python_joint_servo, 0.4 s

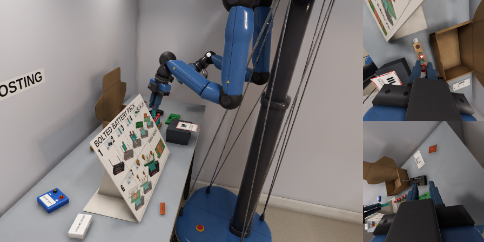R joints 13 -20 121 37 -69 -6, 443 -173 193, 62 43 -66, 2 -85 -53, 30. L joints -5 -12 124 -10 -103 79, 385 227 175, 17 16 -97, 96 -24 13, 17. Torso joints 804. Base. Camera -169 1193 652, 35 -83 -44, -90 -43 10
right.servo_j([0.228, -0.343, 2.115, 0.638, -1.200, -0.103])
right.gripper.move(0.030)
left.servo_j([-0.089, -0.208, 2.173, -0.179, -1.805, 1.375])
left.gripper.move(0.017)
torso.move(0.804)
base.move(0.000, 0.000, 0.000)

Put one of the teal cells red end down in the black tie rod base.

right.servo_j([0.304, -0.277, 1.945, 1.051, -1.350, -0.145])
left.servo_j([-0.001, -0.288, 2.272, 0.277, -1.657, 1.477])
left.gripper.move(0.013)
